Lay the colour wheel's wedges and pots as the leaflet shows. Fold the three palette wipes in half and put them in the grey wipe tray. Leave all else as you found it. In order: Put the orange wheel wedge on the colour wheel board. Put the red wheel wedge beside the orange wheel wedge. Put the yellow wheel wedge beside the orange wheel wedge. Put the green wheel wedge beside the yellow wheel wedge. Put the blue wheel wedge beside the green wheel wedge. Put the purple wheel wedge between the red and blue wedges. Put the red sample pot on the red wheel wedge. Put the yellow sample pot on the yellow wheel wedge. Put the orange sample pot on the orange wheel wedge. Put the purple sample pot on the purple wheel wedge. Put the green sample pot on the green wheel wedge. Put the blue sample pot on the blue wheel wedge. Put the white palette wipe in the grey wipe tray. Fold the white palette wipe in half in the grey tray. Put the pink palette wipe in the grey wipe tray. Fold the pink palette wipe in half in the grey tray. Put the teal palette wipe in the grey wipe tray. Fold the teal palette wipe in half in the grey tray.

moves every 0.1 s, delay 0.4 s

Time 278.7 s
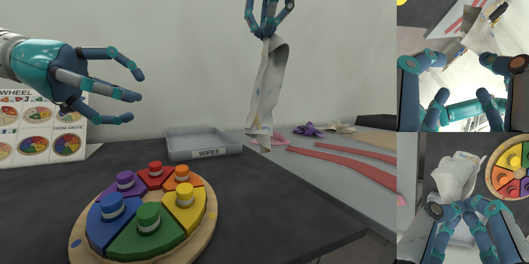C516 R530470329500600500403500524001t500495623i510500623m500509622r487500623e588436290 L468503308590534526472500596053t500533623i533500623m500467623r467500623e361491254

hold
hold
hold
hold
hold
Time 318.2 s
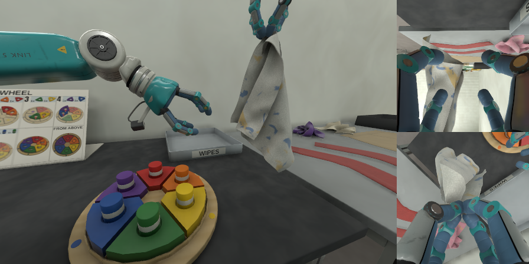C516 R530470329500600500463500593000t500495622i507500622m500509622r488500623e587433288 L495516332580557520443558558060t500536623i537500623m500463624r463500623e392492283

L511497508500510500500
L513496509501512500500
L514497510501513500500
L515497511500514500500
L515497511500514500500
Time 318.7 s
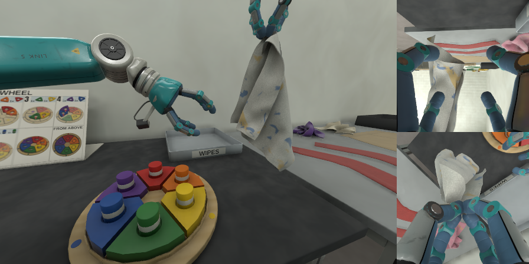C516 R530470329500600500463500593000t500495622i507500622m500509622r488500623e587433288 L497516334581557513449558563073t500543623i543500623m500457624r457500623e396494285

L514496510501513500500
L512496509501511500500
L510497507501509500500
L507498505500506500500
L505498503500504500500
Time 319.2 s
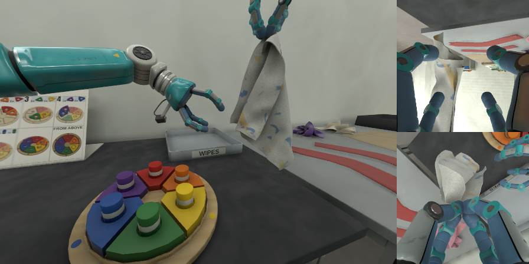C516 R530470329500600500463500593000t500495622i507500622m500509622r488500623e587433288 L505516339582557493465558573073t500543623i543500623m500457623r457500623e412494291

hold
hold
hold
hold
hold
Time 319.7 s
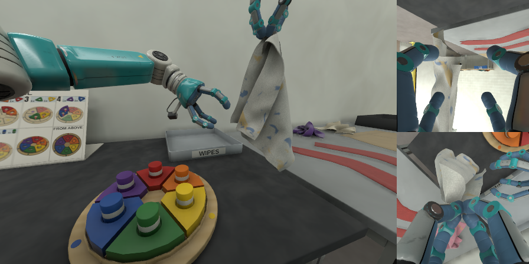C516 R530470329500600500463500593000t500495622i507500622m500509622r488500623e587433288 L510515343580557481477558578073t500543623i543500623m500457623r457500623e427490293

L502499499t500498500i497500500m500503500r503500500
L504499498t500492499i489500498m500511498r511500498
L507499496t500498500i497500500m500503500r503500500
L509499495t500491499i487500498m500513498r513500498
L512500494t500501501i503500501m500497501r497500501
L514500494m500497500
L514500494
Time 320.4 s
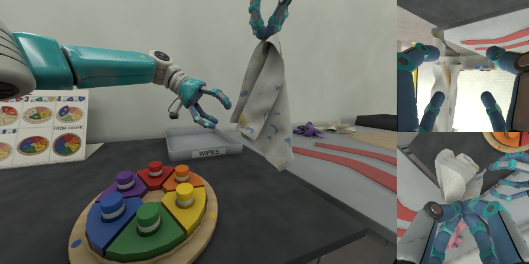C516 R530470329500600500463500593000t500495622i507500622m500509622r488500623e587433288 L511515343580557481477558578064t500539623i538500622m500462623r462500623e428490293

L511499495t500502500r497500500
L507499497
L505499498
L503499498
hold
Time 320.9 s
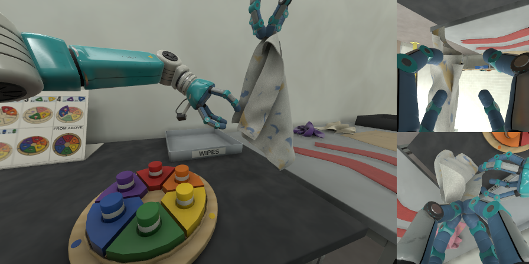C516 R530470329500600500463500593000t500495622i507500622m500509622r488500623e587433288 L517516340580557481477558578064t500539623i539500623m500462623r461500623e431491293

hold
hold
hold
hold
hold
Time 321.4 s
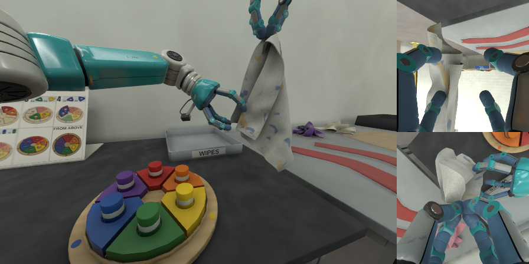C516 R530470329500600500463500593000t500495622i507500622m500509622r488500623e587433288 L519516339580557481477558578066t500540623i540500623m500460623r460500623e433490293

hold
hold
hold
hold
L500499498t500495500i495500500m500505500r505500500
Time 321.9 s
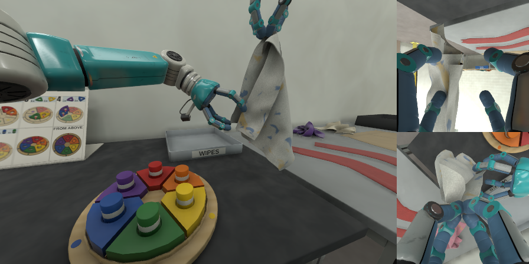C516 R530470329500600500463500593000t500495622i507500622m500509622r488500623e587433288 L519516340580557481477558578066t500540623i540500623m500460623r460500623e433490293

L500499497
L501499496t500495500i495500500r505500500
L502498496t500495500i495500500m500505500r505500500
L502498497t500495500i495500500m500505500r505500500
L502499498t500495500i495500500m500505500r505500500
L502499498t500495500i495500500m500505500r505500500
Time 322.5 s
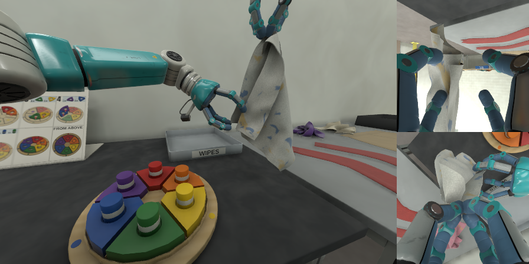C516 R530470329500600500463500593000t500495622i507500622m500509622r488500623e587433288 L519516339580557481477558578060t500537623i537500623m500463623r463500623e432491293

L502498499t500495500i495500500m500505500r505500500
L501498499t500495500i495500500m500505500r505500500
Lt500495500i495500500m500505500r505500500
Lt500495500i495500500m500505500r505500500
Lt500495500i495500500m500505500r505500500
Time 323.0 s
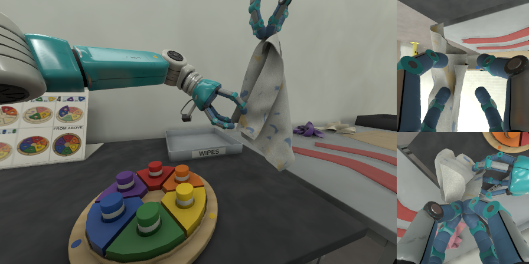C516 R530470329500600500463500593000t500495622i507500622m500509622r488500623e587433288 L520516338580557481477558578045t500529623i530500623m500470623r470500623e432491293

Lt500495500i495500500m500505500r505500500
Lt500495500i494500500m500505500r506500500
Lt500495500i494500500m500505500r506500500
Lt500495500i494500500m500505500r506500500
Lt500495500i494500500m500505500r506500500
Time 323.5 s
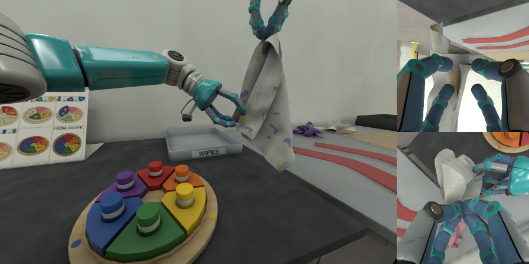C516 R530470329500600500463500593000t500495622i507500622m500509622r488500623e587433288 L520516338580557481477558578032t500522623i524500623m500476623r477500623e432491293

Lt500495500i494500500m500505500r506500500
Lt500495500i494500500m500505500r506500500
Lt500495500i494500500m500505500r506500500
Lt500495500i494500500m500505500r506500500
Lt500494500i494500500m500505500r506500500
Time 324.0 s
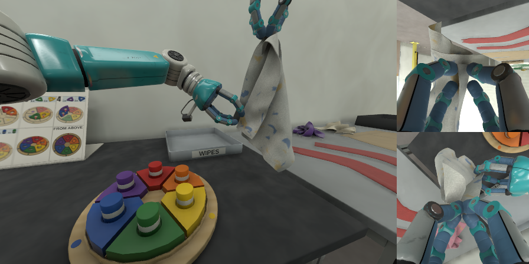C516 R530470329500600500463500593000t500495622i507500622m500509622r488500623e587433288 L520516338580557481477558578017t500514623i515500624m500484623r485500624e432491293

Lt500494499i493500499m500506500r507500499
Lt500493499i491500501m500506500r509500501
Lt500491498i490500500m500507499r510500500
Lt500496498i495500497m500510501
Lm500511499
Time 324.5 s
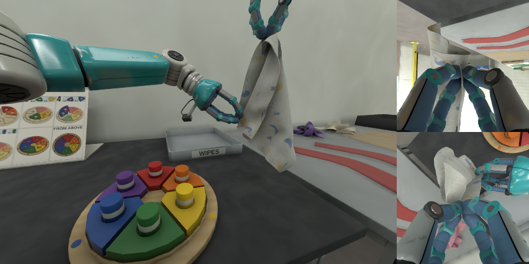C516 R530470329500600500463500593000t500495622i507500622m500509622r488500623e587433288 L520516338580557481477558578006t500509624i510500625m500489624r491500624e432491293

Lt500491496i489500494m500515496r512500495
Lt500484492i476500489m500521485r523500488
Lt500479488i466500482m500528477r532500480
Lt500478485i463500477m500531473r535500476
Lm500530475r534500477
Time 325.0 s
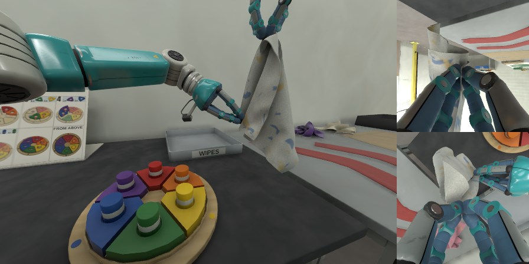C516 R530470329500600500463500593000t500495622i507500622m500509622r488500623e587433288 L520516338580557481477558578003t500507625i509500628m500490629r493500628e432491293

Lr534500477
Lm500530477
hold
hold
hold
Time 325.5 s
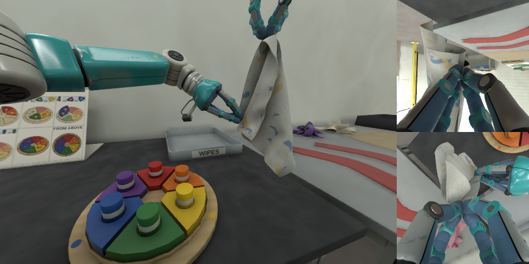C516 R530470329500600500463500593000t500495622i507500622m500509622r488500623e587433288 L520516338580557481477558578000t500504625i508500628m500492626r494500628e432491293

hold
hold
hold
hold
hold
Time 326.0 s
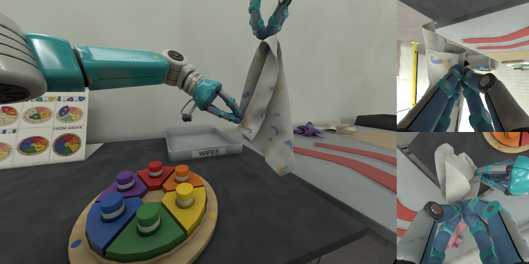C516 R530470329500600500463500593000t500495622i507500622m500509622r488500623e587433288 L520516338580557481477558578000t500504625i508500628m500492626r494500628e432491293

R500499500500499500500 L498498499500500501500
R499499500500498500500 L495498499500499502500
R499499501500497500500 L491497498500498502500
R499499502500496500500 L488496498500497503500
R499500503500495500500 L485495498500497504500
R499501504500494500500 L483494498500496504500
R498501505500493500500 L481493498500496505500
R497500506500492500500 L479492498500495506500
R498500506500492500500 L479490497500495506500
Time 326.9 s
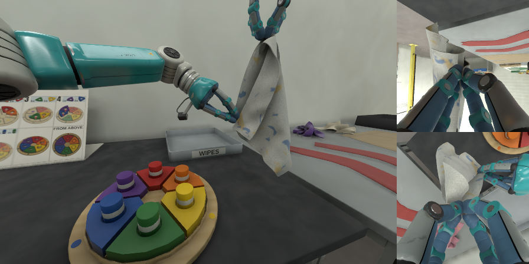C516 R529470330500600500459500591000t500495622i507500622m500509622r488500623e587434289 L517516338578560483473557578000t500504625i508500628m500492626r494500628e428490293

R499501506500492500500 L479488497500495506500
R498501506500492500500 L480487498500495506500i464500476
R498501506500492500500e494500502 L481487498500495506500
R498501506501492500500 L482486497500495506500
R498500506501492500500 L483485497500495506500
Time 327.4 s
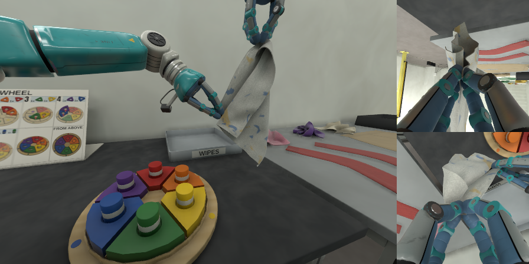C516 R528472334500600500447500585000t500495622i507500622m500509622r488500623e584436290 L507512337573567489461554575000t500504625i508500628m500492626r494500628e417486293

R498501506500492500500 L484485498500495506500
R498501507500492500500 L484484498500495506500
R498501507500492500500 L485484498500495506500
R498500506500492500500 L486483498500495506500
R498500506500492500500 L487482498500495506500
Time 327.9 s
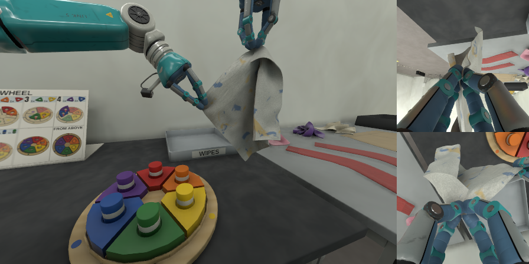C516 R527473337500600500435500576001t500495622i507500622m500509622r488500623e581437292 L496506337566575496449549570000t500504625i508500628m500492626r494500628e408479291

R499500506500492500500 L487482498500495506500
R499501506500492500500 L488481498500495506500
R499501506500492500500 L490480498500495506500
R499500506501492500500 L491480499500495507500
R499500507501492500500 L491480499500494507500
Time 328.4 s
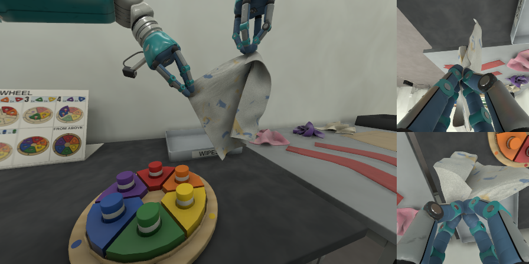C516 R526474342499600500423500564001t500495622i507500622m500509622r488500623e577439294 L488497336557582502436542564000t500504625i508500628m500491626r494500628e404468289

R499501507500492500500 L493479499500494506500
R500501506500492499500 L494479500500495506500
R500500506500493499500 L495480500500496505500
R500500505500494500500 L497482500500496505500
R500500504501495500500 L497485500500496504500
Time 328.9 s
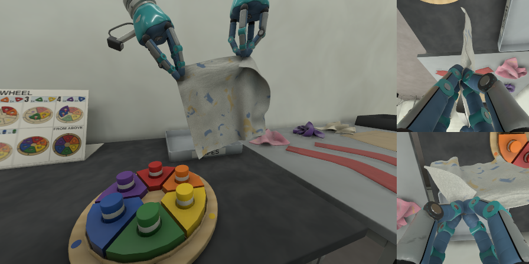C516 R524475345499600500415499553001t500495623i507500622m500509622r488500623e574441295 L483488336547588506427535558000t500504625i508500628m500491626r494500628e404460288

R501500504501497499500 L498488500500497503500
R502500503500498499500 L499490499500498502500
R502500502500498499500 L499492499500499502500
hold
hold
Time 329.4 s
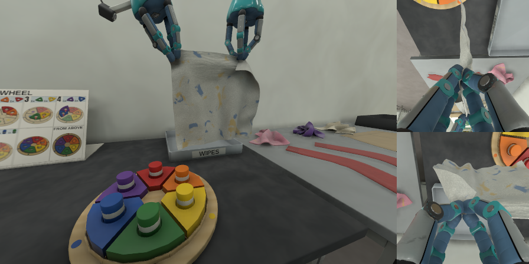C516 R523476348499600500409499541001t500495623i507500622m500509622r488500623e571442296 L481479337538592510419528551000t500504624i508500628m500491626r494500628e408452287

hold
hold
hold
hold
hold
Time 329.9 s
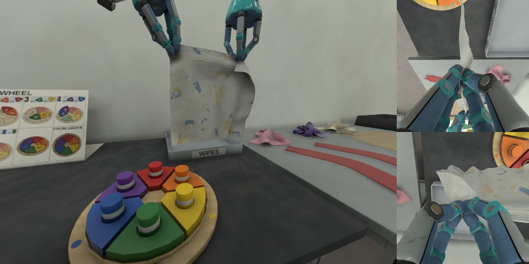C516 R523476349499600500408499538001t500495623i506500622m500509621r488500623e569443297 L481476337535593510417526550000t500504624i508500628m500491627r494500628e410450287

hold
hold
hold
hold
hold
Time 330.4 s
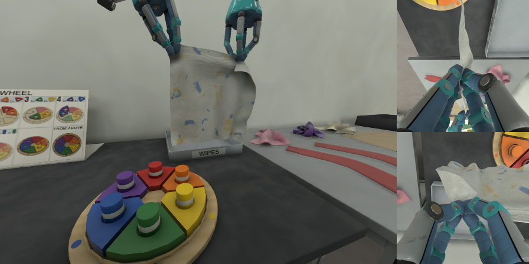C516 R523476349499600500408499538001t500495623i506500622m500509621r488500623e569443297 L481476337535593510417526550000t500504624i508500628m500491627r494500628e410450287

hold
hold
hold
hold
hold
